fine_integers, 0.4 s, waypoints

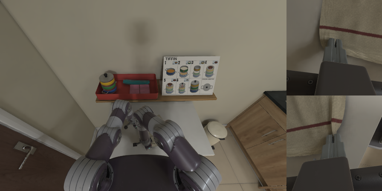R 316 -37 44, 9 -12 -99, -91 -41 -4, 2. L 499 51 43, 15 -23 -96, -91 -42 -5, 1. Base. Head 0 48. Camera 23 1 1010, 67 0 -74, 0 -100 0
31592,-3663,4446,25908,-16712,2233,216,49861,5120,4276,25298,-16315,3872,146,0,0,0,-12,8380

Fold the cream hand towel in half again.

31780,-6130,9731,26986,-16217,2016,0,49261,4242,9478,25786,-15662,5633,0,-2,-52,-1,-15,8378
